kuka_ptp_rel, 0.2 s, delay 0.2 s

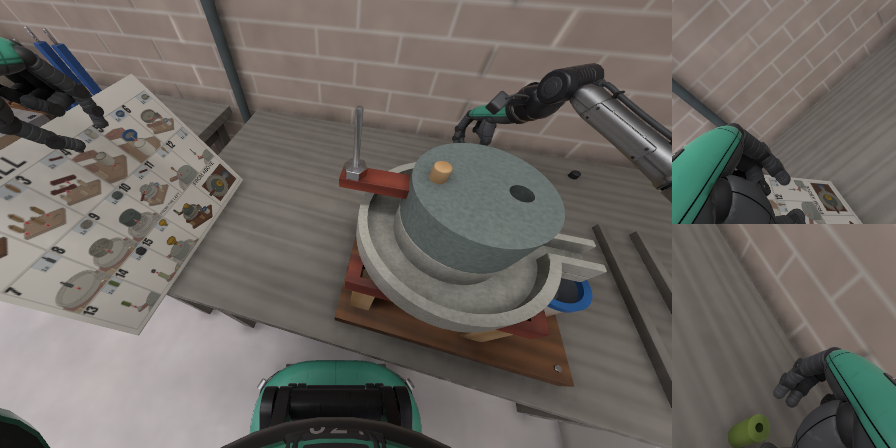R joints 71 53 -50 78 68 -61 2, 669 -335 102, 0 0 -100, 97 25 0, 42, tips 15 18 124, 24 75 126, 6 75 125, -10 40 66, -22 40 59. L joints 18 58 35 129 82 -88 1, 448 329 295, 23 -11 -97, -88 41 -26, 13, tips 15 -27 124, 15 -68 125, 7 -43 74, -10 -40 66, -22 -39 59. Torso joints 160. Base. Head 0 42. Camera 182 0 468, 56 0 -83, 0 -100 0

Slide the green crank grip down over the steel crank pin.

R: PTP_REL {A1 -1.84, A2 -0.54, A3 -0.23, A4 -0.77, A5 -0.67, A6 2.19, A7 -0.27}
R: GRIP(42.2)
L: PTP_REL {A1 -0.05, A2 -0.08, A3 0.10, A4 -0.01, A5 0.02, A6 -0.05, A7 -0.08}
L: GRIP(13.5)
